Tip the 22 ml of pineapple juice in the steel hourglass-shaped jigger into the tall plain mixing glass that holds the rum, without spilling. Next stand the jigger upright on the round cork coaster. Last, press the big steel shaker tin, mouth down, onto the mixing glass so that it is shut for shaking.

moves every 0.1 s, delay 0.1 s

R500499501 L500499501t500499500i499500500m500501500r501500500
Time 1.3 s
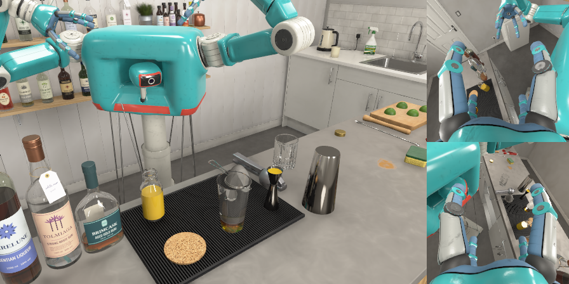C527 R407541485584552514491538408126t500427623i572500623m500572623r428500623e323569500 L471518500422548459441464572126t500573623i573500623m500427623r427500623e556538486

L505503496501499498500t500491500i491500500m500509500r509500500
L513510488504498496500t500488500i488500500m500512500r512500500
L522518479507496493500t500489500i489500500m500511500r511500500
L530526471509494490500t500492500i489500500m500511500r511500500
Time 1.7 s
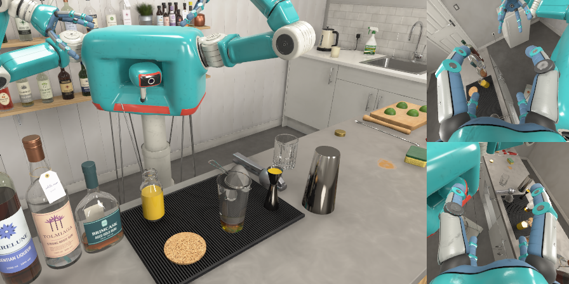C527 R407541485584552514491538408126t500427623i572500623m500572623r428500623e323569500 L475522496425552460438464569112t500563623i563500624m500437624r437500624e557541486

L534530466510493488500t500494500i489500500m500511500r511500500e523528519
L535531464510493487500t500495500i489500500m500511500r511500500e530520532
L537532465511492487500t500495500i489500500m500511500r511500500e529513536
L537532465511492487500t500494500i496500500m500504500r504500500e525505536
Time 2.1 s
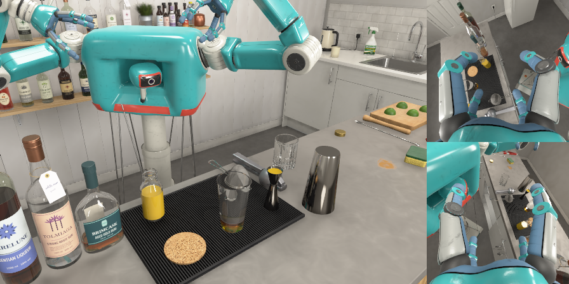C527 R407541485584552514491538408126t500427623i572500623m500572623r428500623e323569500 L488534482438568462427466559093t500555624i552500623m500448624r448500623e566553494

L536532463511493486500t500492500i496500500m500504500r504500500e520495534
L536532462511493486500t500491500i496500500m500504500r504500500e514491527
L536532463510492487500t500497500i490500499m500510499r510500499e509486522
L536533464510492487500t500480496i466500490m500534490r534500490e504488512
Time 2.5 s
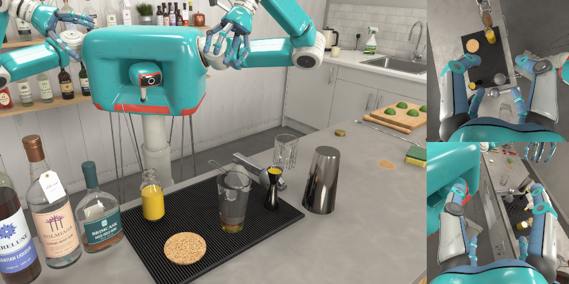C527 R407541485584552514491538408126t500427623i572500623m500572623r428500623e323569500 L507551465459587472414473543076t500545624i544500623m500456623r456500623e575552508

L535535465510493488500t500494499i492500499m500508499r508500499e499497499
L533538466510493489500t500502500i509500501m500491501r491500501e497499494
L531542468509494489500e496505490
L528544472508494490500
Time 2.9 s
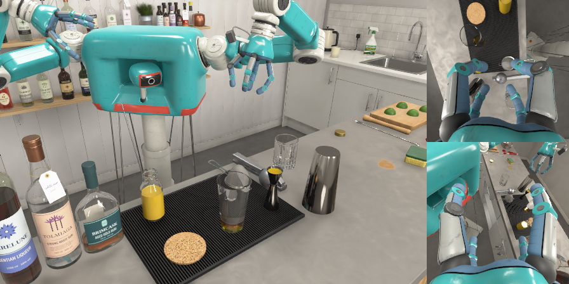C527 R407541485584552514491538408126t500427623i572500623m500572623r428500623e323569500 L523568449478596483406483530062t500540623i535500622m500465622r465500622e575550510

L525549475507494491500
L523552477506495491500
L521551479506496492500
L519549481506496493500
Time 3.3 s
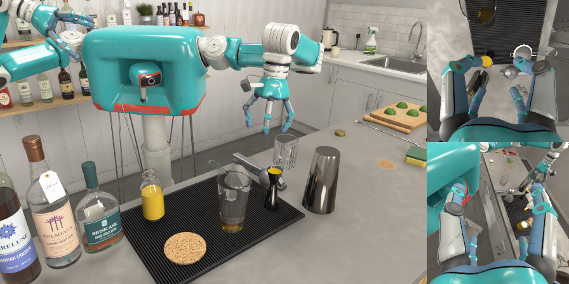C527 R407541485584552514491538408126t500427623i572500623m500572623r428500623e323569500 L534591439492599494402493521071t500543623i542500623m500458623r458500623e573557504

L516541485504497494500
L512529490503498496500
L507516495502499498500
L502505498
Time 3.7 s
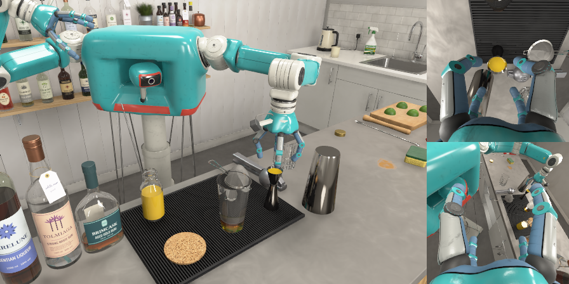C527 R407541485584552514491538408126t500427623i572500623m500572623r428500623e323569500 L541607433499600500401499517072t500543623i542500623m500458623r458500623e570565499

hold
hold
hold
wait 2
L500497502
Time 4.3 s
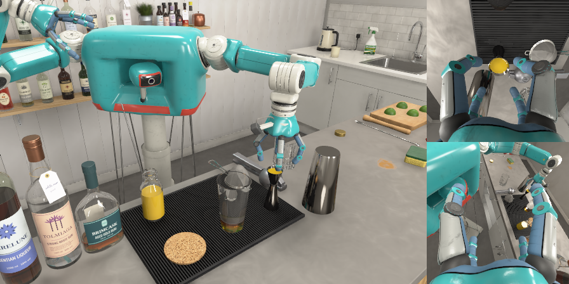C527 R407541485584552514491538408126t500427623i572500623m500572623r428500623e323569500 L541608432500600500401499517072t500543623i542500623m500458623r458500623e569566498

hold
hold
L500500501t500499500i499500500m500501500r501500500
L499507500t500495500i495500500m500505500r505500500
L497516500
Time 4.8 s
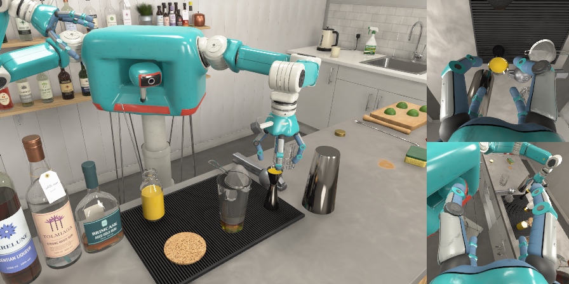C527 R407541485584552514491538408126t500427623i572500623m500572623r428500623e323569500 L541607432500600500401499517071t500543623i542500623m500458623r458500623e569566498

L498522500t500495500i495500500m500505500r505500500
L499525500t500495500i495500500m500505500r505500500
L500526501t500495500i495500500m500505500r505500500
L500525501t500495500i495500500m500505500r505500500
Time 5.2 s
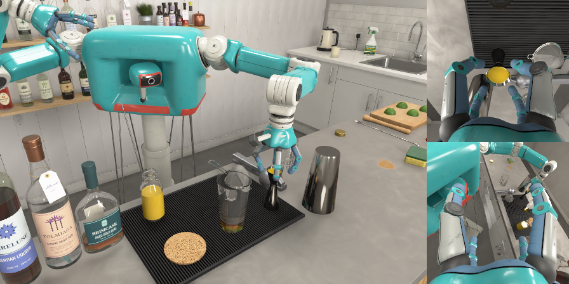C527 R407541485584552514491538408126t500427623i572500623m500572623r428500623e323569500 L540617432499600501401499517060t500536623i537500623m500463623r463500623e569570498

L500520501t500495500i495500500m500505500r505500500
L500514501t500495500i496500500m500504500r504500500
L500507501t500495500i496500500m500504500r504500500
Lt500495500i496500500m500504500r504500500
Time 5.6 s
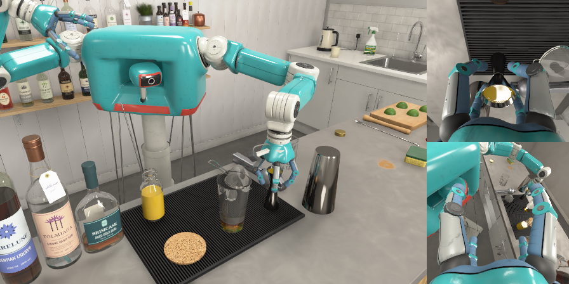C527 R407541485584552514491538408126t500427623i572500623m500572623r428500623e323569500 L540626432499600500401499517048t500530623i531500623m500469623r469500623e569573499

Lt500495500i496500500m500504500r504500500
Lt500495500i496500500m500504500r504500500
Lt500495500i496500500m500504500r504500500
Lt500495500i496500500m500504500r504500500
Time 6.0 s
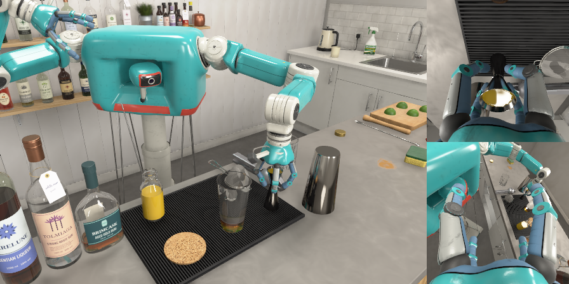C527 R407541485584552514491538408126t500427623i572500623m500572623r428500623e323569500 L540627432499600500401499517037t500524623i527500623m500473623r473500623e569574499

Lt500495500i496500500m500504500r504500500
Lt500495500i496500500m500504500r504500500
Lt500495500i496500500m500504500r504500500
Lt500495500i496500500m500504500r504500500
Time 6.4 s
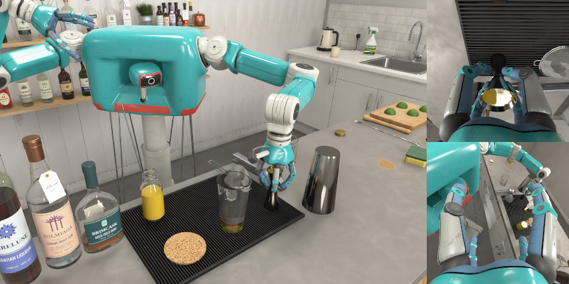C527 R407541485584552514491538408126t500427623i572500623m500572623r428500623e323569500 L540627432499600500401499517026t500518623i522500623m500478623r478500623e569574499

Lt500495500i496500500m500504500r504500500
Lt500495500i495500500m500505500r505500500
Lt500495500i495500500m500505500r505500500
Lt500499500i495500500m500503500r505500500
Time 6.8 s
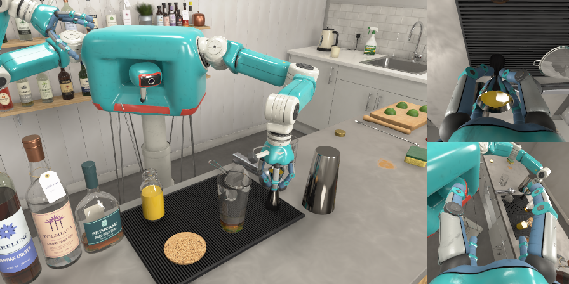C527 R407541485584552514491538408126t500427623i572500623m500572623r428500623e323569500 L540627432499600500401499517017t500512624i518500623m500482623r483500623e569574499

Lt500500499i495500500m500500499r505500500
Li499500500m500500499r505500500
Lt500495498i496500498m500506498r503500498
Lt500491496i489500494m500512495r509500494
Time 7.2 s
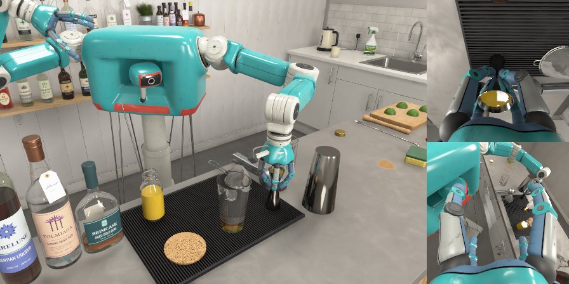C527 R407541485584552514491538408126t500427623i572500623m500572623r428500623e323569500 L540627432499600500401499517017t500512623i515500624m500482623r486500624e569574499

Lt500488494i484500491m500517492r514500491
Lt500491496i488500494m500514494r511500494
Lr510500495
Lm500515493
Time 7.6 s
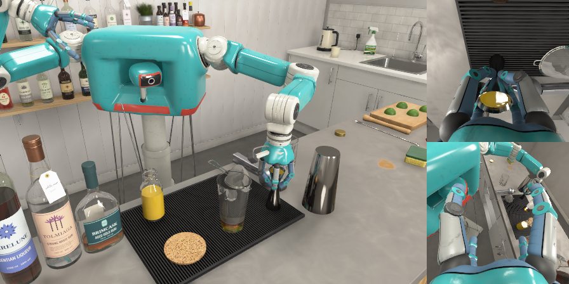C527 R407541485584552514491538408126t500427623i572500623m500572623r428500623e323569500 L540627432499600500401499517013t500509623i513500623m500483623r488500622e569574499

L501500500
hold
hold
Lt500491495i488499494m500517492r511499495
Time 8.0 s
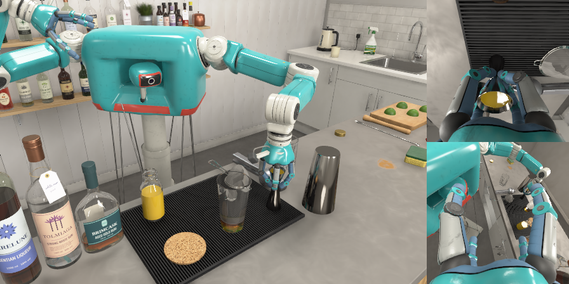C527 R407541485584552514491538408126t500427623i572500623m500572623r428500623e323569500 L540627432499600500401499517013t500509623i513500623m500483624r488500622e569574499

Lt500490494i486499493m500519490r512499494
Lt500489494i485499492m500521489r514499493
Li485499492m500520490r514499493
Li485499492r513499493
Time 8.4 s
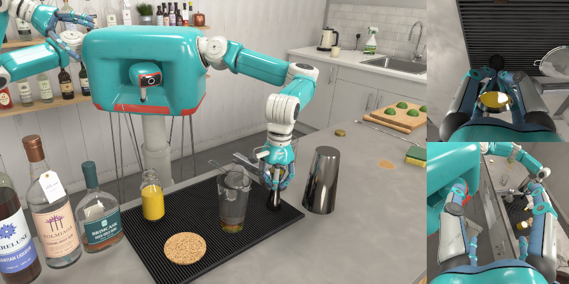C527 R407541485584552514491538408126t500427623i572500623m500572623r428500623e323569500 L540627432499600500401499517013t500509623i513500623m500483623r488500622e569574499

Li485499492m500520489r513499493
Lt500489494i485499492r513499493
Li486499492r513499493
Li486498492r513498493
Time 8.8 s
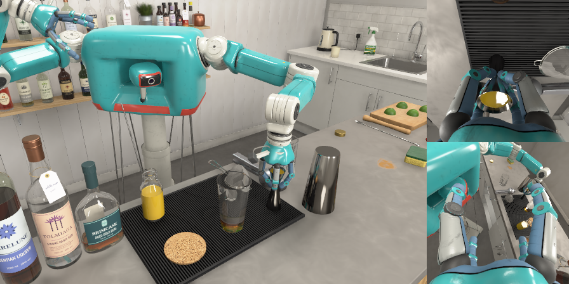C527 R407541485584552514491538408126t500427623i572500623m500572623r428500623e323569500 L540627432499600500401499517012t500509623i513500622m500483623r488500622e569574499

Li486498492r513498493
Li486498492r513498493
R501498501 L500499501i486498492r513498493
R501493501e496491502 L500494501t500489493i486498493r513498493e501492500
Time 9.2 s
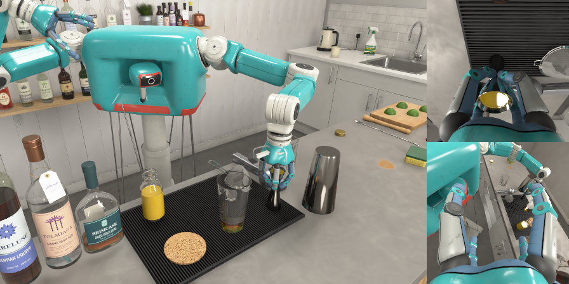C527 R407541485584552514491538408126t500427623i572500623m500572623r428500623e323569500 L540627432499600500401499517012t500509623i513500622m500483623r488500622e569574499

R500485501e493480504 L500486501i486498493r513498493e501481500
R499478501e492473505 L500477501t500493496i491498496m499516492r508498496e501473500
R500476502e494472504 L500474501i491498496r508498497e501471500
R500478502e495475504 L500477501t500491495i489497494m499518491r509497495e501473500
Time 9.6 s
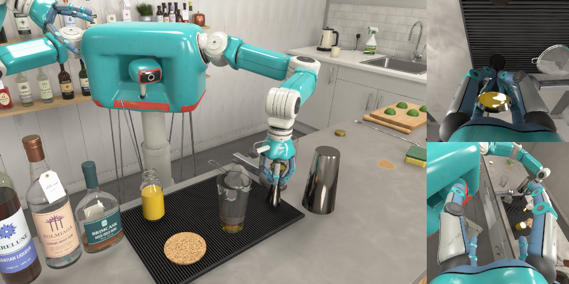C527 R407535485584552514491538408126t500427623i572500623m500572623r428500623e321561501 L540622432499600500401499517012t500509623i513500623m500483623r488500622e569566499

R500484501e495480504 L500484501t500490494i487497493m499520489r511497494e500477500
Re495489504 L500492500t500489493i486497492m499522488r513497493e500487500
Li486497492m499521488r512497493
Lt500489494i486497493r512497494
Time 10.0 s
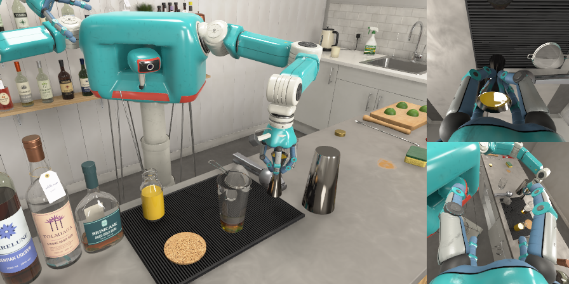C527 R407529485584552514491538408126t500427623i572500623m500572623r428500623e319552503 L540615432499600500401499517012t500508622i513500623m500483623r488500622e569557499

Li487497493m499521488r512497493
Li487497493m499521488r512497494
Li487497493m499521488r512497494
Li487497493m499521488r512497494
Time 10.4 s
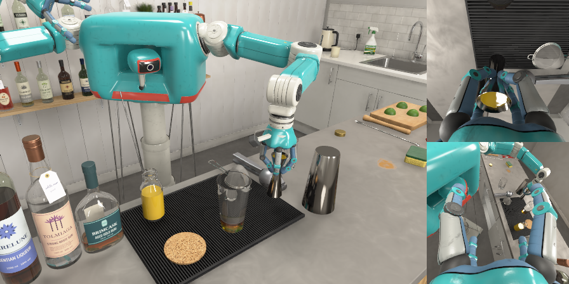C527 R407529485584552514491538408126t500427623i572500623m500572623r428500623e318552503 L540615432499600500401499517012t500508623i513500623m500483623r488500622e569557499

Li487497493m499521488r512497494
Li487497493m499522488r512497494
Li487496493m499522488r512496494
Li487496494m499522488r512496494
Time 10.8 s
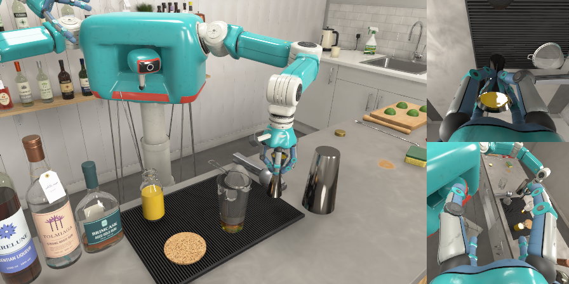C527 R407529485584552514491538408126t500427623i572500623m500572623r428500623e318552503 L540615432499600500401499517012t500508623i513500622m500483623r488500623e569557499

Li487496494m499522488r512496494
Lt500490494i487496494m499522488r512496494
Li487496493m499522487r512496494
L500497501i487496493m499522487r512496494
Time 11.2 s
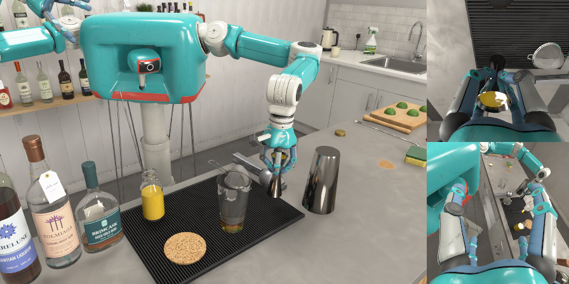C527 R407529485584552514491538408126t500427623i572500623m500572623r428500623e318552503 L540615432499600500401499517012t500508623i513500623m500483623r488500623e569557499

L500492502i487496493m499522487r512496494
L500486501499500500500i487496493m499522487r512496494
L500479501i487496493m499522487r512496494
L499473499499500501500i487496493m499522487r512496494
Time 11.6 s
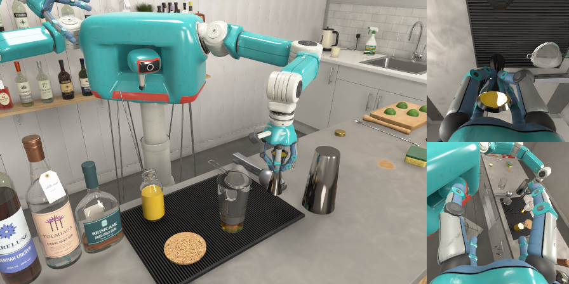C527 R407529485584552514491538408126t500427623i572500623m500572623r428500623e318552503 L540613432499600500401499517012t500508623i513500623m500483623r488500623e569556499

L497471492i487496493m499522487r512496494
L494472483499500501500i487496493m499522487r512496494
L490477475i487496493m499522487r512496493
L489483470499499501500i487496493m499522487r512496493
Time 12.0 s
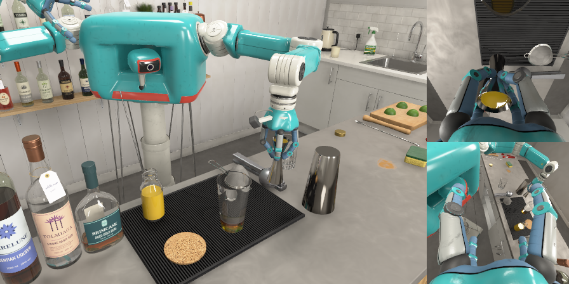C527 R407529485584552514491538408126t500427623i572500623m500572623r428500623e318552503 L538602428498600498401498517012t500509623i513500623m500483623r488500623e568553496

L489486469i487496493m499522487r512496493
L489486470499500501500i487495493m499522487r512496494
L488485469i487495493m499522487r512496494
L488485469499500501500i487495493m499522487r512496494
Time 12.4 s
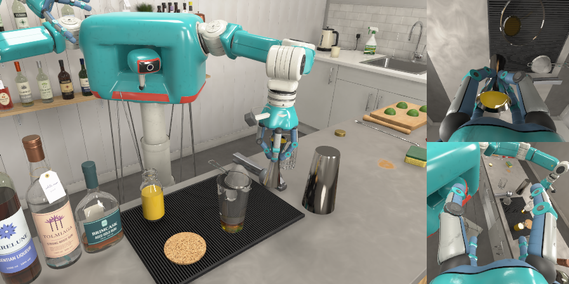C527 R407529485584552514491538408126t500427623i572500623m500572623r428500623e318552503 L534595414497600498401497516012t500509623i513500623m500483623r488500622e557552484

L488485469i488495493m499522487r512496494
L486486472499500501500i488495493m499522487r512496494
L479486484i488495493m499522487r512496493
L474487499498500500500i488495494m499522487r512496494
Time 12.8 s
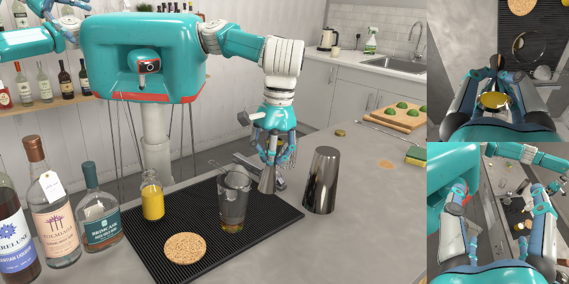C527 R407529485584552514491538408126t500427623i572500623m500572623r428500623e318552503 L528590400495600497401496517012t500509623i513500623m500483623r488500623e542548473

L474492514i488495494m499522487r512496494
L477496524i488495494m499522487r512496494
L481498526i488495494m499522487r512496494
L484498523i488495494m499522487r512496494
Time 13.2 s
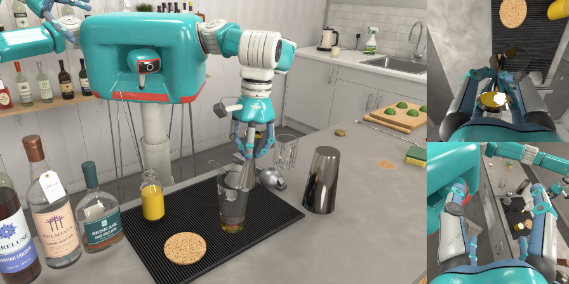C527 R407529485584552514491538408126t500427623i572500623m500572623r428500623e318552503 L517587404495600495401496517012t500509623i513500623m500483623r488500623e543549473

L488498518i488495494m499522487r512496494
L491498513i488495494m499522487r512496494
L496498507i488495493m499522487r512496493
Li488495494m499522487r512496493
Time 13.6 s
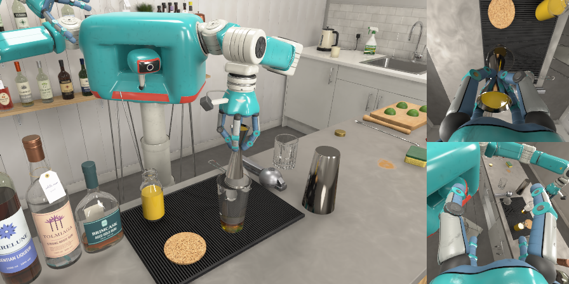C527 R407529485584552514491538408126t500427623i572500623m500572623r428500623e318552503 L511586411495600495401496517012t500509623i513500623m500483623r488500623e547550476

Li488495494m499522487r512496494
Li488495494m499522487r512496494
Li488495494m499522487r512496494
Li488495494m499522487r512496494
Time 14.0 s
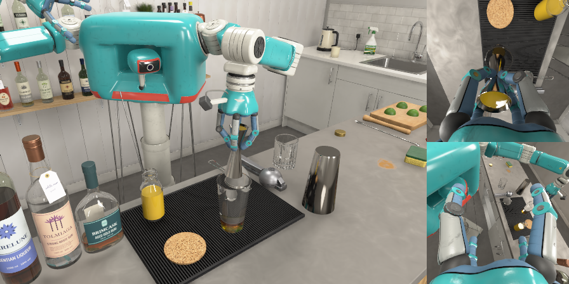C527 R407529485584552514491538408126t500427623i572500623m500572623r428500623e318552503 L511587412495600495401496517012t500509623i513500623m500483623r488500623e548550476

Li488495494m499522487r512496494
Li488495494m499522488r512496494
Li488495494m499522488r512496494
Li488495494m499522488r512496494
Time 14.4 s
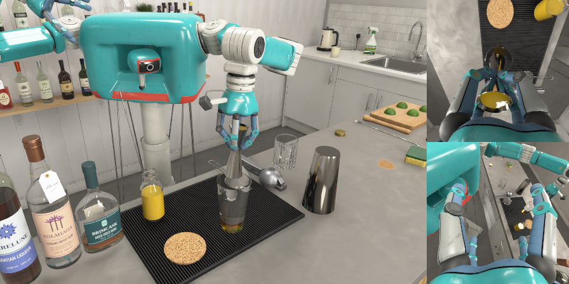C527 R407529485584552514491538408126t500427623i572500623m500572623r428500623e318552503 L511586412495600495401496517012t500509623i513500623m500483623r488500623e548550476

Li488495494m499522487r512496493
Li488495494m499522487r512496493
Li488495494m499522488r512496494
Li488495494m499522487r512496494
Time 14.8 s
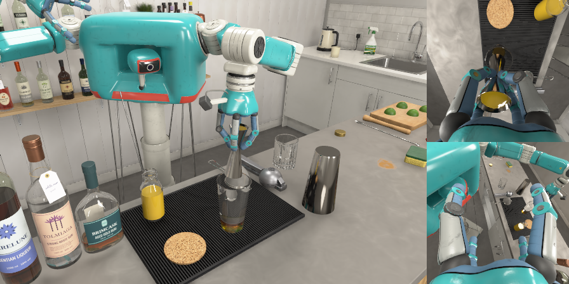C527 R407529485584552514491538408126t500427623i572500623m500572623r428500623e318552503 L511586412495600495401496517012t500509623i513500623m500483623r488500622e548550476

Li488495494m499522487r512496494
Li488495494m499522487r512496494
Li488495494m499522488r512496494
Li488495494m499522488r512496494
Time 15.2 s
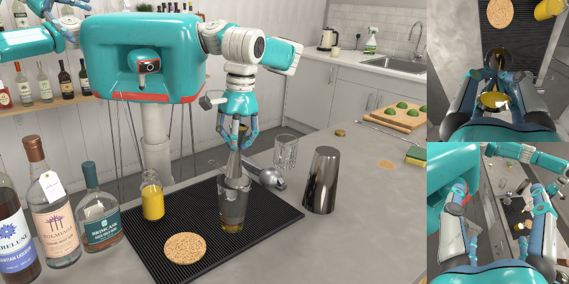C527 R407529485584552514491538408126t500427623i572500623m500572623r428500623e318552503 L511586412495600495401496517012t500509623i513500623m500483623r488500623e548550476

Li488495494m499522488r512496494
Li488495494m499522488r512496494
Li488495494m499522487r512496493
Li488495494m499522487r512496493
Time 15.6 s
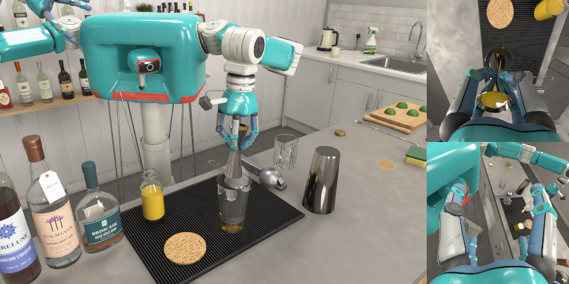C527 R407529485584552514491538408126t500427623i572500623m500572623r428500623e318552503 L511587412495600495401496517012t500509623i513500623m500483623r488500623e548550476

Li488495494m499522488r512496494
Li488495494m499522487r512496494
Li488495494m499522487r512496494
Li488495494r512496494
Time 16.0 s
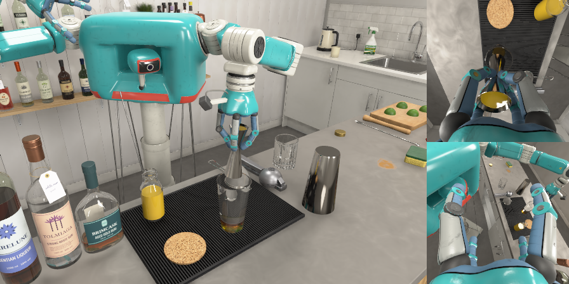C527 R407529485584552514491538408126t500427623i572500623m500572623r428500623e318552503 L511587412495600495401496517012t500509623i513500623m500483623r488500623e548550476

Li488495494r512496494
Lt499490494i488495494r512496494
Lt499490494i488495494r512496494
Lt499490494i488495494r512496494
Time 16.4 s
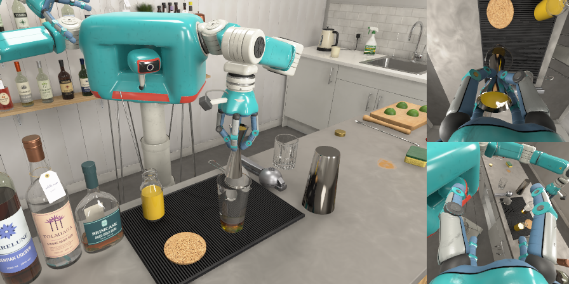C527 R407529485584552514491538408126t500427623i572500623m500572623r428500623e318552503 L511587412495600495401496517012t500509623i513500623m500483623r488500623e548550476

Lt499490494i488495494r512496494
L499498501t499490494i488495494r512496494
L497498500498500504500t499490494i488495494r512496494
L493498498494500508500t499490494i488495494m499522487r512496493
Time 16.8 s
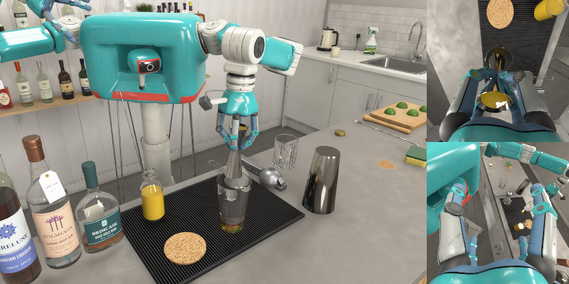C527 R407529485584552514491538408126t500427623i572500623m500572623r428500623e318552503 L511586412495600495401496517012t500509623i513500623m500483623r488500623e548550476

L489499495490500514500t499490494i488495494m499522487r512496493
L486501493486500520500t499490494i488495494r512496494
L486515492482500525500t499490494i488495494r512496494e523532523
L486532491480501528500t499490494i488495494r512496494e522546529
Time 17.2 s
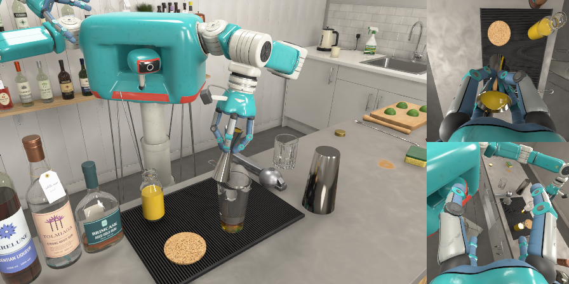C527 R407529485584552514491538408126t500427623i572500623m500572623r428500623e318552503 L505587409475595481404478518012t500509623i513500623m500483623r488500622e553555480

L489538493479501530500i488495494r512496494
L492533495478500531500t499490494i488495494r512496494
L496520498479500530500i484500491m500518491r515500491
L499506500480500527500
